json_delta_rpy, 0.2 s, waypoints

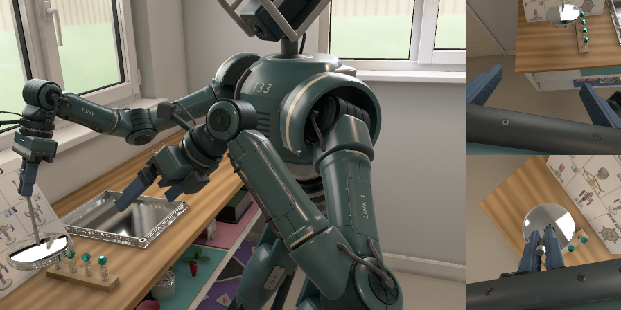R 616 -87 298, 32 15 -94, 41 -91 -1, 8. L 389 194 355, 59 -43 -68, -76 -60 -27, 110. Base. Camera 467 869 660, -30 -89 -33, -94 33 -3

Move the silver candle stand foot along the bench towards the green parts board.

{"right": {"position": {"x": -1.6, "y": 0.1, "z": 5.6}, "rotation": {"roll": 0.1, "pitch": -0.2, "yaw": 0.0}, "grip": 0.00}, "left": {"position": {"x": -1.2, "y": 0.2, "z": 0.4}, "rotation": {"roll": 0.0, "pitch": -0.1, "yaw": 0.0}}, "base": {"forward": -2.1, "left": -2.1, "turn_left": 0.0}}
